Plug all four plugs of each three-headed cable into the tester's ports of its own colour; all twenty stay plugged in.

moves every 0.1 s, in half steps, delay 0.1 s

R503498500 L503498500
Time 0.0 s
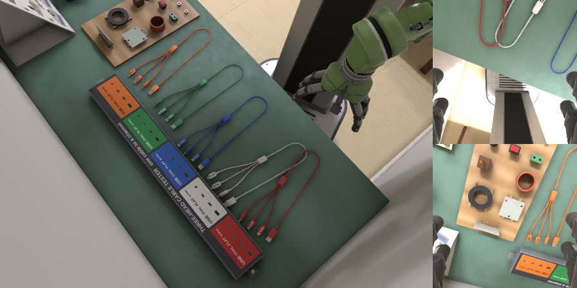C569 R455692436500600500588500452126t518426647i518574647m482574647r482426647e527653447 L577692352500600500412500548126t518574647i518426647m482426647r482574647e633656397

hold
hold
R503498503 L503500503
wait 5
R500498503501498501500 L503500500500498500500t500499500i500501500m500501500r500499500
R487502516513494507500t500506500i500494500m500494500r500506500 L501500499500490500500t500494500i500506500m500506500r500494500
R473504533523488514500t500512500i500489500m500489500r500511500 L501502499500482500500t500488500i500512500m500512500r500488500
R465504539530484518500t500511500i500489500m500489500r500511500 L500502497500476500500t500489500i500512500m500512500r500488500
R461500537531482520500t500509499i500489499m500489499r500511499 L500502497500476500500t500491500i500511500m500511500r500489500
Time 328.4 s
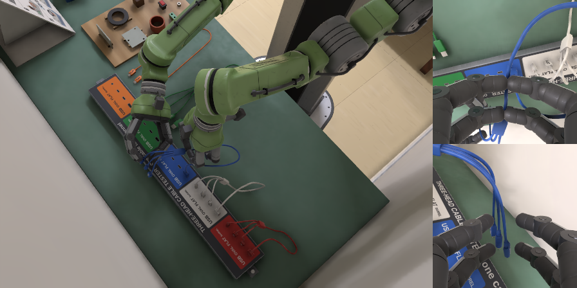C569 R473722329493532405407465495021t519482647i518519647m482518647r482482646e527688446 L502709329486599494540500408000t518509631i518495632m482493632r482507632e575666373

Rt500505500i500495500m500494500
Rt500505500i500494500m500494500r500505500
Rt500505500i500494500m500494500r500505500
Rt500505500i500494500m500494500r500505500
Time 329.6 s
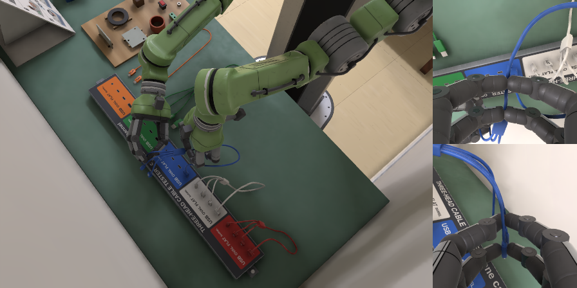C569 R473722329493532405407465495000t519497647i518506648m482507646r482490646e527688446 L502709329486599494540500408000t518509631i518495632m482493632r482507632e575666373

Ri500445436m500447443r500553446
Rt499540463i500445437m500447444r500553447
Rt499539465
hold
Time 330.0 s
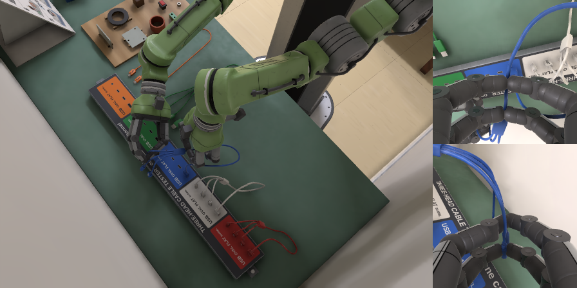C569 R473722329493532405407465495000t518500644i518507648m482506645r482491645e527688446 L502709329486599494540500408000t518509631i518495632m482493632r482507632e575666373

Rt500538466
hold
R504498505502494497500 L501498498500502500500
R508496513506484492500 L501500496
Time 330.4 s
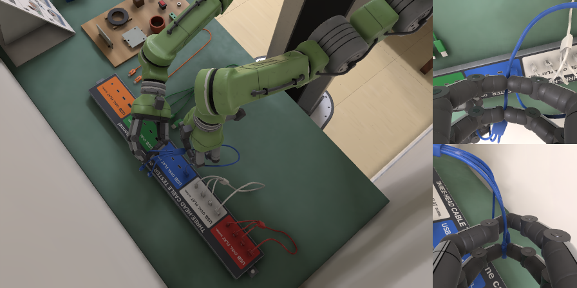C569 R473722329494532406406465494000t518500644i518507648m482506645r482491645e526688446 L502709329486599494540500408000t518509631i518495632m482493632r482507632e574666373

R514496518508474489500 L499500492500504500500
R518496516511470485500 L500502490500504500500
R523498509511468485500 L500500490500504500500
R529500501511468485500 L500502490500504500500
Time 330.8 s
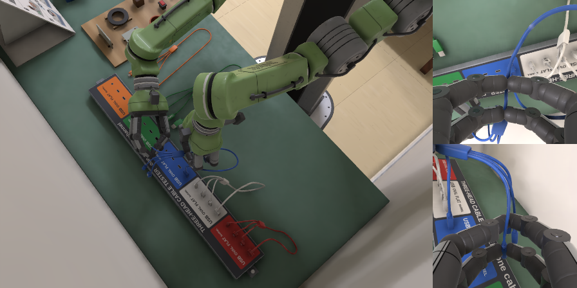C569 R477722332516538409407475474000t518500644i518507648m482506645r482491645e521686443 L502709327486599495537500407000t518509631i518495632m482493632r482507632e574665372

R534504495511468485500 L499500492500504500500
R537504487512468487500 L499500492500504500500
R540504482512468487500 L499500492499504502500
R541506481512468487500 L500500490499504502500
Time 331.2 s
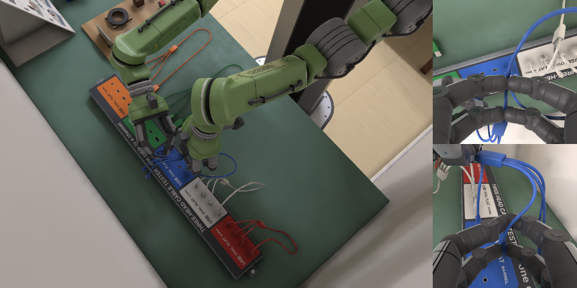C569 R485724330539542418413487452000t518500644i518507648m482506645r482491645e514682435 L501710325486599495535500406000t518509631i518495632m482493632r482507632e573664371

R540510482509470487500 L500500490500504500500
R538512486508474489500 L500500490500504500500
R530510490507480490500t500536468i500445440m500448447r500552451 L500502493500504500500
Rt500532473i500449450m500452456r500548459
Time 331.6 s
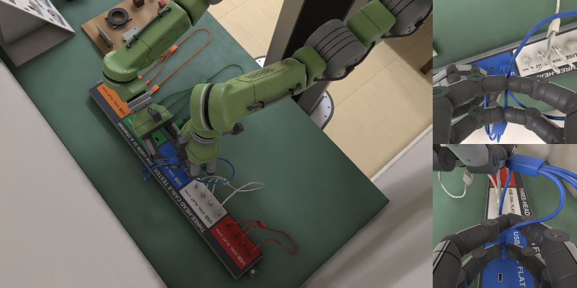C569 R492726327557543430423497436000t518500644i518507648m482506646r482491645e507677426 L501710323486599496532500405000t518509631i518495632m482493632r482507632e572664369

Rt500526479i500454460m500456466r500543469
Rt500521484i500461469m500462474r500536476
R503498502t500515489i500469479m500470482r500529484
Rt500510493i500479487m500478488r500521490
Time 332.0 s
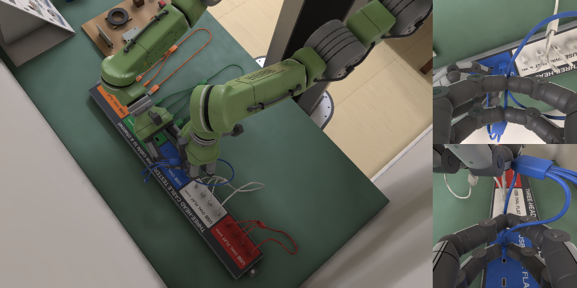C569 R493726327558543431424498435000t519497644i518506647m482507646r482491645e507677425 L501710323486599495532500405000t518509631i518495632m482493632r482507632e572664369

Rt500503497i500489494m500487494r500511496
Rt500499499i500497499m500494498r500505499
Rt500499499i500498499
hold
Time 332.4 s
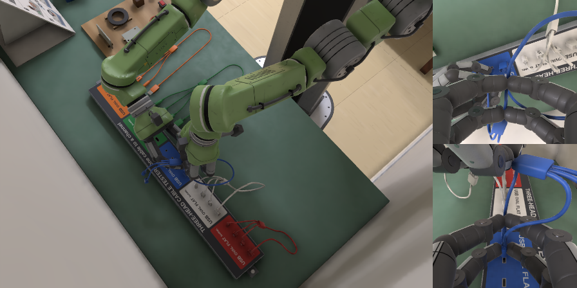C569 R493726327558543431424498435000t519493644i518506647m482508647r482489647e507677425 L501710323486599496532500405000t518509631i518495632m482493632r482507632e572664369

hold
R502500504501496506500
R501502506501492508500
hold
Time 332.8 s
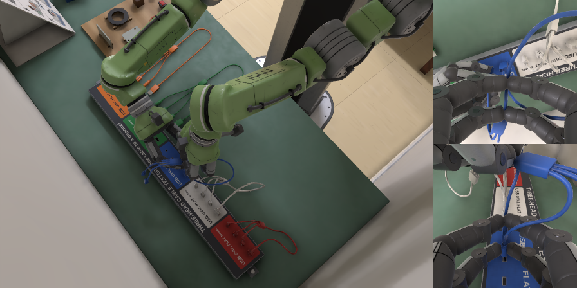C569 R493727327558545432426496433000t519493644i518506647m482508647r482489647e506676425 L501710323486599495532500405000t518509631i518495632m482493632r482507632e572664369

R500500503500498503500
Ri500497499
hold
Rt500502500
hold
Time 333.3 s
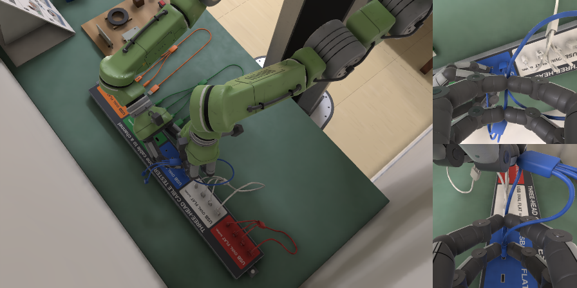C569 R492727328558546433426495433000t519493645i518506647m482508647r482489647e506676425 L501710323486599495532500405000t518509631i518495632m482493632r482507632e572664369

hold
R503500500t500502499
R504500501
R504500501
R504502501
R503504500
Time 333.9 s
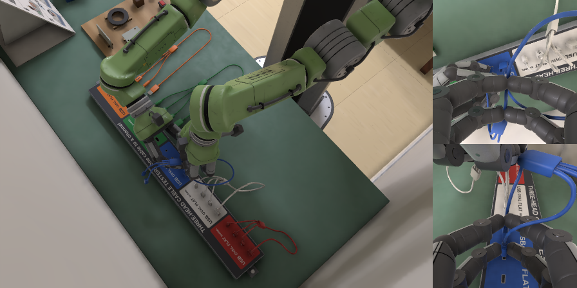C569 R493727327558546433426495433000t519493644i518506647m482508647r482489647e506676425 L501710323486599495532500405000t518509631i518495632m482493632r482507632e572664369

R502504501
R503506502
R503506502
R503506502
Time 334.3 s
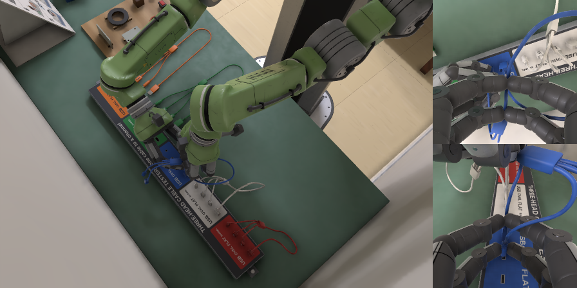C569 R493728327558546433426495433000t519493644i518506647m482508647r482489647e506676424 L501710323486599495532500405000t518509631i518495632m482493632r482507632e572664369

hold
Rt500502499
hold
R505502504502500501500
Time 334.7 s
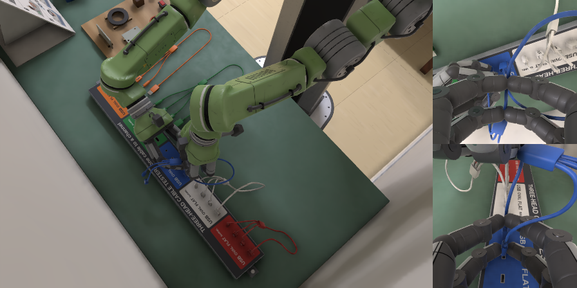C569 R493728327558546433426495433000t519493644i518506647m482508647r482489647e506676424 L501710323486599495532500405000t518509631i518495632m482493632r482507632e572664369

R506500502503508510500i500496498
R506496502501516516500
R506496502501512513500
Rt500503500i500495499
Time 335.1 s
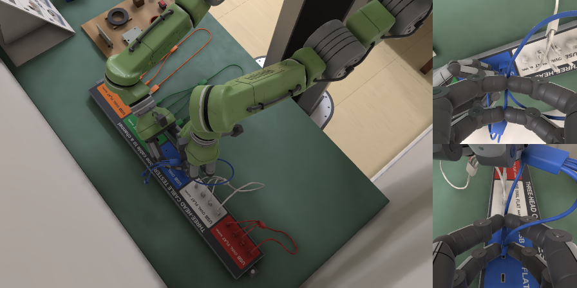C569 R493728327550550430422491438000t519493644i518506647m482508647r482489647e511679429 L501710323486599496532500405000t518509631i518495632m482493632r482507632e572664369

Rt500520490i500472483m500470482r500529483
Rt500535476i500454459m500452459r500547461
R502498501t500541465i500448440m500446441r500554444
Ri500447440m500447442r500553445
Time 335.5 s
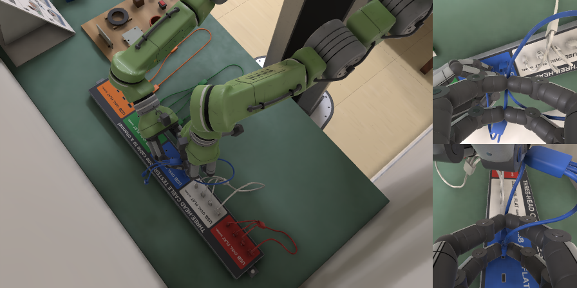C569 R493728327550551430422490438000t519497644i518506647m482506646r482491646e511679429 L501710323486599496532500405000t518508631i518495632m482493632r482507632e572664369

Rr500553446
Rt499536468i500447440m500447443r500553447
Rt500531475i500450451m500450453r500549457
Rt500526480i500455460m500455462r500544465
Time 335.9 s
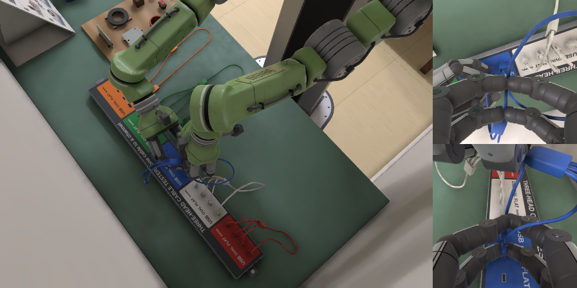C569 R493728327550551430422490438000t519499642i518507647m482506646r482491645e511679429 L501710323486599495532500405000t518508631i518495632m482493632r482507632e572664369

Rt500521485i500461470m500460471r500538474
Rt500515490i500469478m500467479r500532481
R502500501t500509494i500477486m500475486r500524488
R502502501t500503497i500487493m500484492r500515494
Rt500496501i500498500m500494498r500505499
R504504501t500497500
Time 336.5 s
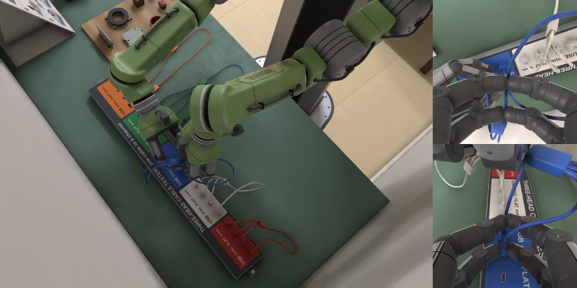C569 R493728327550551430422490438000t519496643i518506646m482507647r482490646e511679429 L501710323486599495532500405000t518508631i518495632m482493632r482507632e572664369

Ri500499500
hold
Rt500516490i500476483m500470482r500529483
Rt500530476i500458459m500452458r500547461
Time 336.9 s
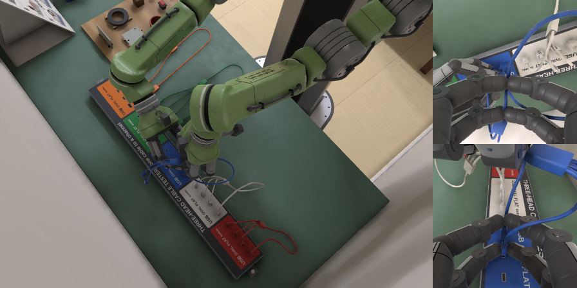C569 R493728327549551429422490438000t519493643i518506647m482508647r482489647e511679429 L501710323486599495532500405000t518508631i518495632m482493632r482507632e572664369

Rt500533471i500455450m500448448r500552451
Rt500526479i500461462m500453458r500546461
Rt499519487i500466472m500458468r500540471
R502500501t499513492i500472480m500465476r500533479
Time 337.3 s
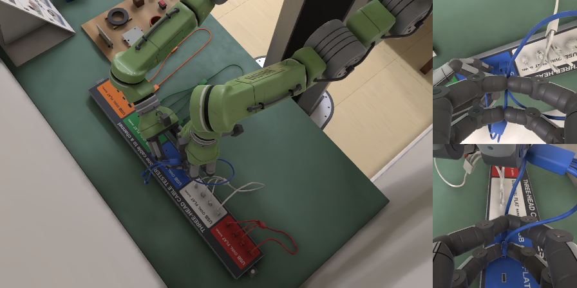C569 R493729327550551430422490438000t519498638i518505644m482507646r482491645e511679429 L501710323486599495532500405000t518508631i518495632m482493632r482507632e572664369

Rt499508497i500479488m500472484r500526486
Rt500503500i500488495m500481491r500517492
Rt500497503i500497501m500491497r500507498
Rt500496503i500500502m500494498r500505499
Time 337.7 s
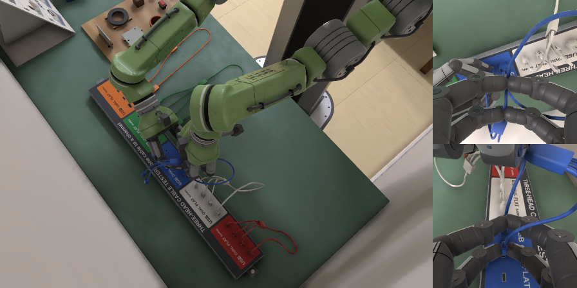C569 R493729327550551430422490438000t518496641i518506645m482507647r482490646e511679429 L501710323486599495532500405000t518508631i518495632m482493632r482507632e572664369

Rt500497502i500499501
Rm500493497
Rt500512493i500480487m500474486r500524487
Rt500527479i500461464m500455463r500544466
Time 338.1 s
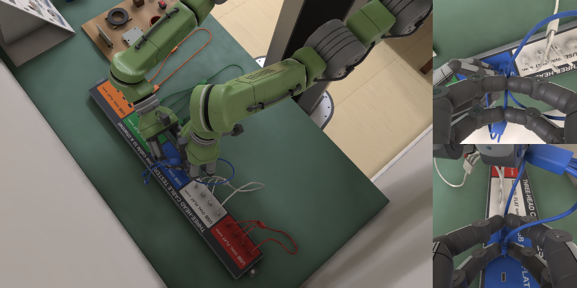C569 R493729327550551430422490438000t518493643i518506647m482508647r482489647e511679429 L501710323486599495532500405000t518508631i518495632m482493632r482507632e572664369

R503500502t500535468i500454444m500446442r500554446
R500498503t500529475i500458456m500450452r500549456
R500498503t500522484i500463467m500455463r500544466
Rt500515491i500468477m500461472r500537475
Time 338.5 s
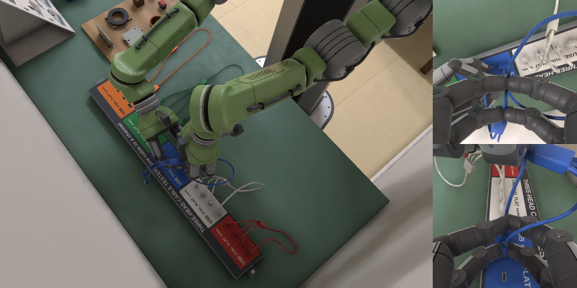C569 R493729327550551430422490438000t519499637i518505644m482507646r482491645e511679429 L501710323486599496532500405000t518508631i518495632m482493632r482507632e572664369

R502500501t500510495i500475484m500468479r500530482
Rt500505499i500483492m500476487r500522489
Rt500500501i500492497m500485493r500513494 L502498501
Rt500495504i500500502m500494498r500505499
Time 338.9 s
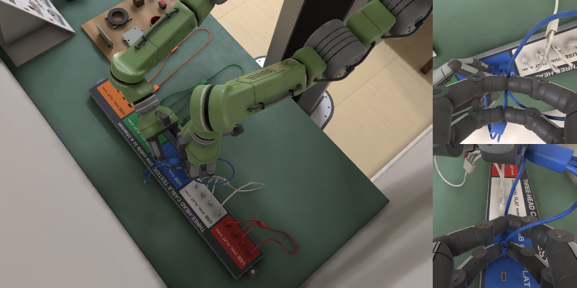C569 R493729327550551430422490438000t519497640i518506645m482507647r482490646e511679429 L501710323486599495532500405000t518508631i518495632m482493632r482507632e572664369

R504502501
Rt500497502
Rt500503498i500492496m500487494r500511495
Rt500520487i500469477m500463476r500535478
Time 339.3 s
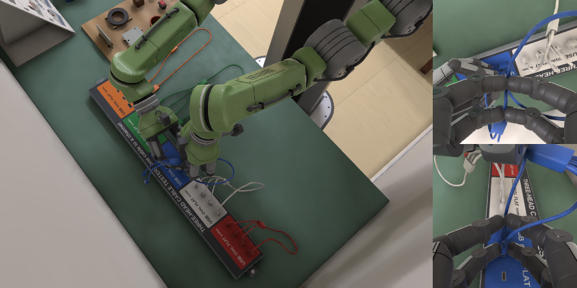C569 R493729328549551429422490438000t519492643i518507647m482508647r482489647e511679429 L501710323486599495532500405000t518508631i518495632m482493632r482507632e572664369

Rt500533473i500455453m500449451r500550455
Rt500531474i500457454m500449451r500550455
Rt500524482i500462465m500454461r500545465
Rt500517488i500467474m500460470r500538474
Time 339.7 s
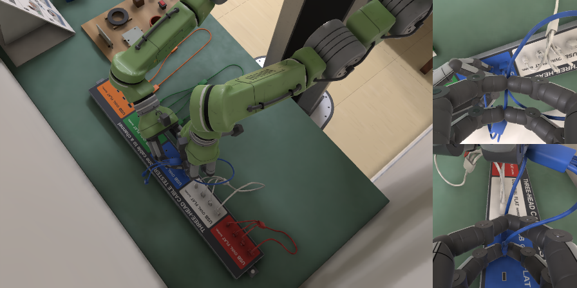C569 R493729327550551430422490438000t519499638i518505645m482507646r482491645e511679429 L501710323486599496532500405000t518508631i518495632m482493632r482507632e572664369

R502500501t500511494i500474483m500467479r500531482
Rt500506498i500482490m500474486r500523489
Rt500501501i500490496m500484492r500514494
Rt500495504i500500502m500493498r500504499
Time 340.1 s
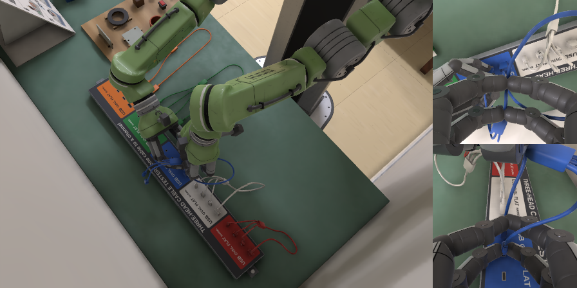C569 R493729328550551430422490438000t519497640i518506645m482507647r482491646e511679429 L501710323486599495532500405000t518508631i518495632m482493632r482507632e572664369

Rt500496502m500493497
hold
Rt500477502i500519501m500490493r500516491
Ri500517500r500517490
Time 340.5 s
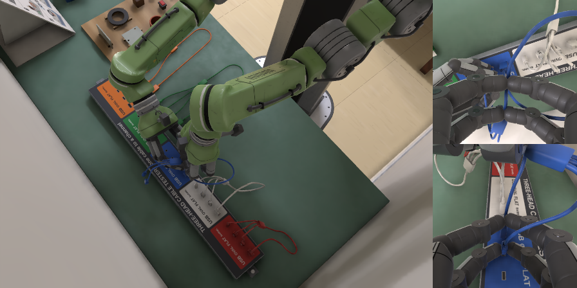C569 R493729328550551430422490438000t519492642i518507647m482508647r482489646e511679429 L501710323486599495532500405000t518508631i518495632m482493632r482507632e572664369

Rt500483502i500517500
Ri500510499m500487493r500513493
Rt500500501i500505500r500512494
Rt500502501i500502500
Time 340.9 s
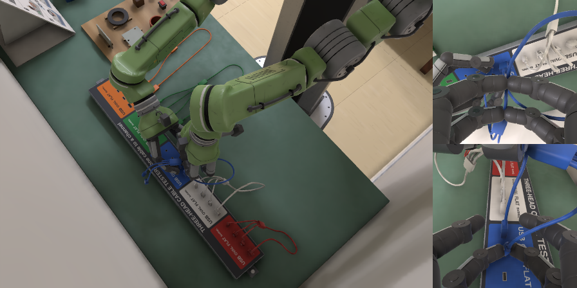C569 R493729327550551430422490438038t519472645i518526647m482510646r482492644e511679429 L501710323486599496532500405000t518508631i518495632m482493632r482507632e572664369

Rm500487494
Rt500501500i500501500
Rt500499499i500502500
Rt500498499i500503500
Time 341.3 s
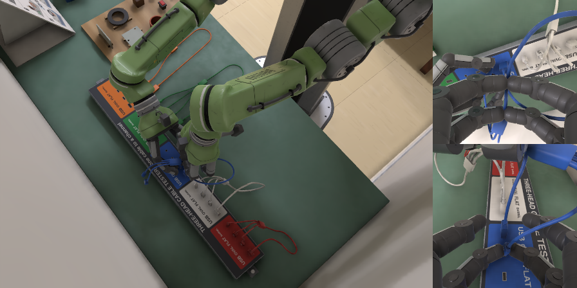C569 R493729327550551430422490438039t519473645i518528647m482510646r482492644e511679429 L501710323486599495532500405000t518508631i518495632m482493632r482507632e572664369

Rt500498499i500503500
Rt500498499
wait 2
R504500501
hold
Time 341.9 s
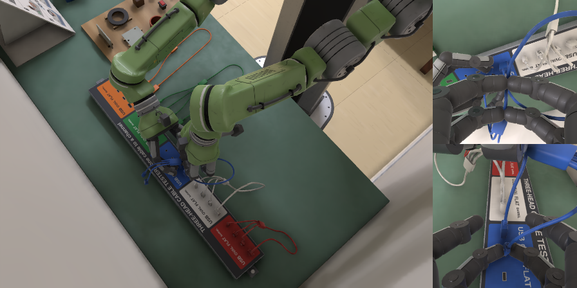C569 R493729327550551430422490438044t519471644i518530647m482510646r482492644e511679429 L501710323486599495532500405000t518508631i518495632m482493632r482507632e572664369

R506502499
R506504499
hold
R506504502
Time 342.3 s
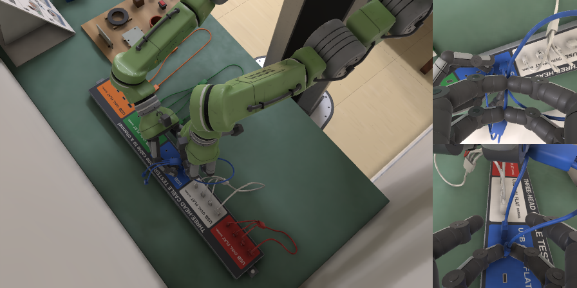C569 R493729327549551429422490438044t519471644i518530647m482510646r482493644e511679429 L501710323486599495532500405000t518508631i518495632m482493632r482507632e572664369

hold
R504504501
hold
hold
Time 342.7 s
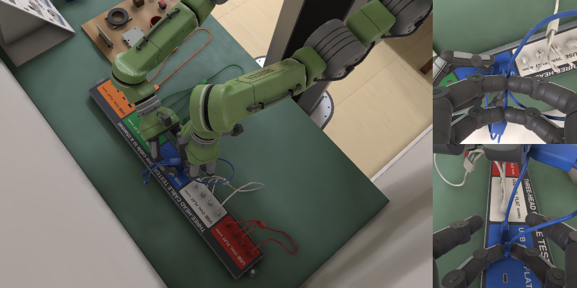C569 R493729327549551429422490438044t519471644i518530647m482510646r482493644e512679429 L501710323486599495532500405000t518508631i518495632m482493632r482507632e572664369

R507504500
hold
R507506500
R507506500
